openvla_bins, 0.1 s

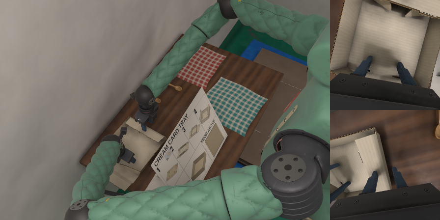R -78 66 1773, 0 60 80, 56 -67 49, 41. L -170 204 1731, 18 32 93, 85 43 -31, 70. Base. Camera 1534, -1 -59 -81

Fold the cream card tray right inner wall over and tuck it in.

128 128 128 128 128 128 98 128 128 128 128 128 128 162 128 128 128
